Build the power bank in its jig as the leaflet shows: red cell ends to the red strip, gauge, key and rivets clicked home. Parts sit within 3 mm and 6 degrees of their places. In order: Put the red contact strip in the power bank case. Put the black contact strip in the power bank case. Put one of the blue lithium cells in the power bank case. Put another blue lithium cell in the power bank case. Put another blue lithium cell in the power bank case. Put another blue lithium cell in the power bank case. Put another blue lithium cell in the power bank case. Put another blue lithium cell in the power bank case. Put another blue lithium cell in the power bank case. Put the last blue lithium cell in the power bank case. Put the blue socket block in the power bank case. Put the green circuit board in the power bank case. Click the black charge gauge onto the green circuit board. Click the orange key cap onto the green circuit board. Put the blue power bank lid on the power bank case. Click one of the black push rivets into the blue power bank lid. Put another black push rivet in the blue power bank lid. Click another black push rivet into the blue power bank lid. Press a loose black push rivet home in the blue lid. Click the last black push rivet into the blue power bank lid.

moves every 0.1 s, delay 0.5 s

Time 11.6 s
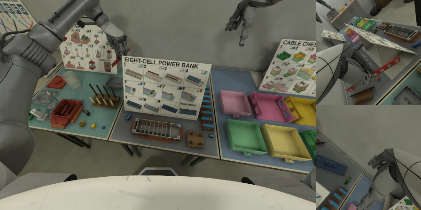C556 R575559374500600500502500600104t509490633i525612635m507613635r489613631e635539294 L450596400502600500408502539000t517456634i526442635m507442635r489454560e400555326

Lt500487495
Lt500487495
Lt500487495
Lt500487495
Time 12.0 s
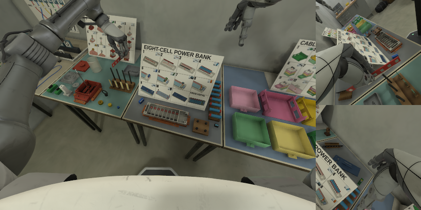C555 R575559375500600500502500600104t509490633i525612635m507613635r489613631e636539296 L450596400502600500408502539000t517456634i526442635m507442635r489454560e403555332

Lt500487495
Lt500487495
Lt500487495
Lt500487495
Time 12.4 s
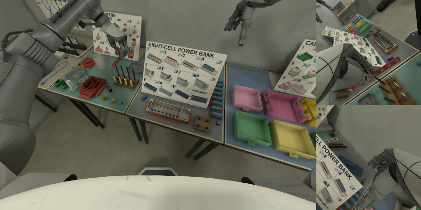C556 R575559375500600499502501600104t509490633i525612635m507613635r489613631e635539295 L450597400502600499408502539000t517456634i526442635m507442635r489454560e403555331

Lt500487495
Lt500487495
L503501495500497500500t499487495
L509505491500493500500t499487495
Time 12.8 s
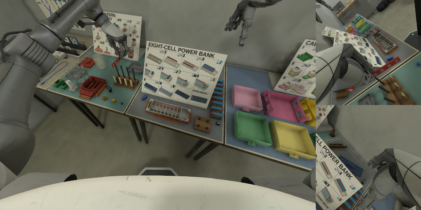C555 R575559375500600500502500600104t509490633i525612635m507613635r489613631e636539295 L450596400502600500408502539000t517457634i526442635m507442635r489454560e402555331

L518510485500487500500t499487495
L528515478500480499500t499487495
L535519473500475499500t499487495
L539521469500472498500t499487495
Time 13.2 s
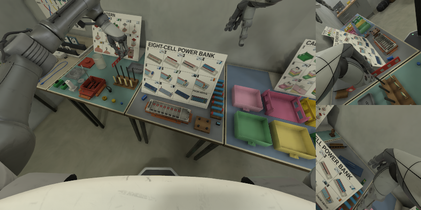C556 R575559375500600500502500600104t509490633i525612635m507613635r489613631e635539295 L450596400502600499408502539000t517457634i526442635m507442635r489454560e402554331

L541523467501470498500t499487495
L543524466501470498500t499487496
L543524467501471497500t499487496
L543524467501471497500t499487495
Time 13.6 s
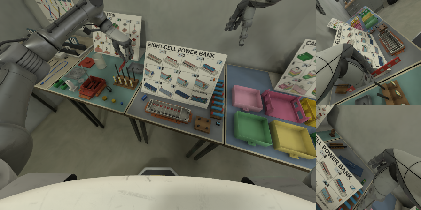C556 R575559375500600500502500600104t509490633i525612635m507613635r489613631e635539295 L458601394501600500402502521000t517457634i526442635m507442635r489454560e393560326

L543524467501471498500t499487495
L542523468501472499500t499487495
L541524470502472499500t499487495
L540524471502473499500t499487495
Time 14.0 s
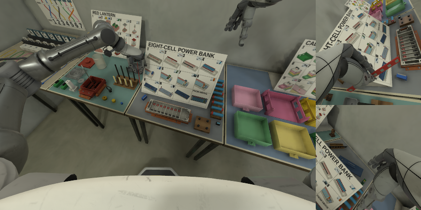C556 R575559375500600500502500600104t509490633i525612635m507613635r489613631e636539295 L475611381502600501403502478000t517457634i526442635m507442635r489454560e385569319

L538524472502474499500t499487495
L534523474502476499500t499487495
L527521478501481500500t499487495
L518518485501487500500t499487495
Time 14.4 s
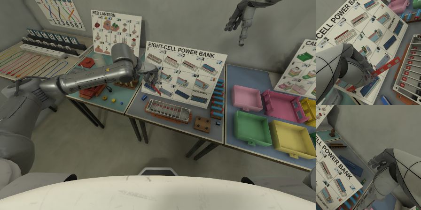C556 R575559375500600500502500600104t509490633i525612635m507613635r489613631e635539295 L493621368503600502421504439000t517457634i526442635m507442635r489454560e391584317

L510512492501493500500t499487496
R498499499 Lt499487496
Lt499487495
Lt499487495
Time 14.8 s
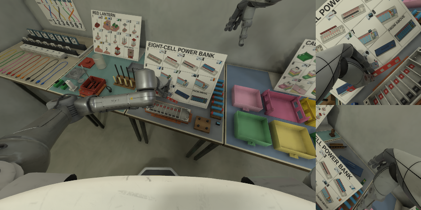C556 R575559375500600500502500600104t509490633i525612635m507613635r489613631e635539295 L509632356504600505450506414000t517457634i526442635m507442635r489454560e409605315

Lt499487495
Lt499487495
Lt499487495
L499500499t498487495
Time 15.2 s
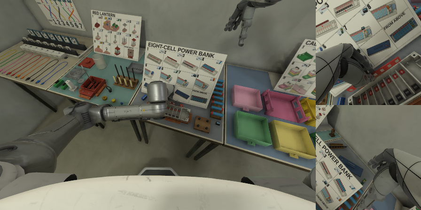C556 R575559375500600500502500600104t509490633i525612635m507613635r489613631e635539296 L514637353503600506461507408000t517457634i526442635m507442635r489454560e418611312

Lt498487495
Lt498487495
L499499500t498487495
Lt498487496
L498499499501499500500t498487496
L497501496504497497500t498487495
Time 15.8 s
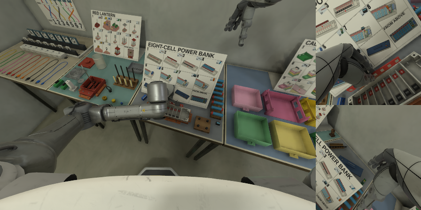C556 R575559375500600500502500600104t509490633i525612635m507613635r489613631e635539296 L514637353503600506461507408000t517457634i526442635m507442635r489454560e418611312

L495503494507496493500t498487495
L494504493509496492500t498487495
L494505494509496493500t498487495
L495505496506497496500t498487495
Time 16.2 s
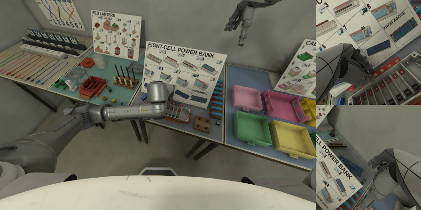C556 R575559375500600500502500600104t509490633i525612635m507613635r489613631e635539296 L514637353503600507461507408000t517457634i526442635m507442635r489454560e418611312

L497504499t498487495
L497502500t498487495
L497501500501500501500t498487495
L498501500501500502500t498487495
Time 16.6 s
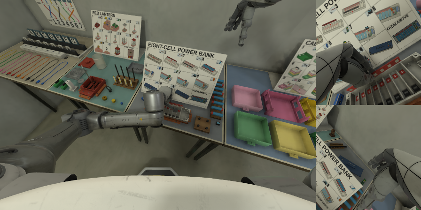C555 R575559375500600500502500600104t509490633i525612635m507613635r489613631e635539296 L513639351511598517467520408000t517457634i526442635m507442635r489454560e415616307

L500501499501500503500t498487495
L501501499501500503500t498487495
L501501500501500503500t498487496
L500502500501500502500t498487496
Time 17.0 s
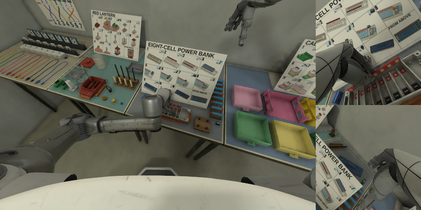C556 R575559375500600500502500600104t509490633i525612635m507613635r489613631e635539296 L512640351513597521470524408000t517457634i526442635m507442635r489454560e412619303

L500502501t498487495
L500502501t498487495
L500501500t498487495
Lt498487495
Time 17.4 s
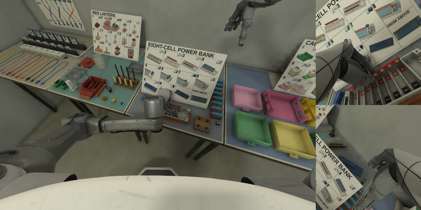C555 R575559375500600500502500600104t509490633i525612635m507613635r489613631e635539296 L512641351509597522469524408000t517457634i526442635m507442635r489454560e414619304

Lt498487495
Lt498487495
Lt497487495
Lt498490497i499506498m500504499
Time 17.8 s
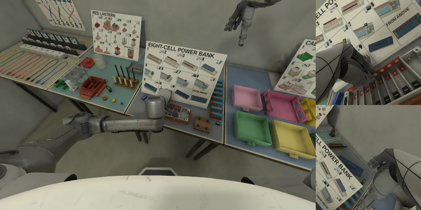C555 R575559375500600500502500600104t509490633i525612635m507613635r489613631e635539296 L512642352507597523468524408000t517457634i526442635m507442635r489454560e415619304

Lt499497499i500502499m500501499
Lt500501500i500499500m500499500
hold
Li499499500m500499500
Lt500501500i500499500m500499500
Lt500503500i500497500m500497500
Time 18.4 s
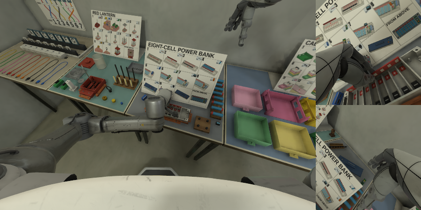C555 R575559375500600500502500600104t509490633i525612635m507613635r489613631e635539296 L512642352507597523468524408000t517457634i526442635m507442635r489454560e415619304

Lm500497500
Li500497500r500501503
Lt500501500r500502506
L499498500t500501500r500503507
